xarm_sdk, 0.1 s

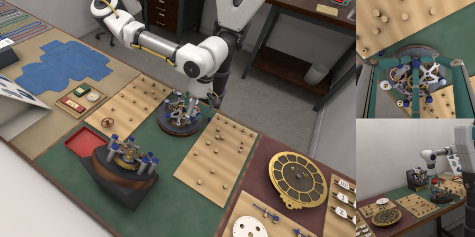R 366 27 939, 4 -4 -100, 51 -86 5, 26, tips 0 -19 200, 17 10 199, -17 10 199. Camera 827 175 1547, -56 -25 -79, -50 86 8
arm.set_servo_cartesian([366.3, 27.1, 938.9, 176.9, -0.9, 30.9])
arm.set_gripper_position(125)
arm.move_thumb(0.0, -19.1, 199.5)
arm.move_index(16.6, 10.1, 199.0)
arm.move_middle(-16.6, 10.0, 199.0)

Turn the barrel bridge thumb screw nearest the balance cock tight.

arm.set_servo_cartesian([367.9, 24.6, 939.9, 180.2, -0.1, 51.4])
arm.move_thumb(0.0, -19.1, 199.6)
arm.move_index(16.4, 10.1, 199.1)
arm.move_middle(-17.1, 10.3, 199.1)
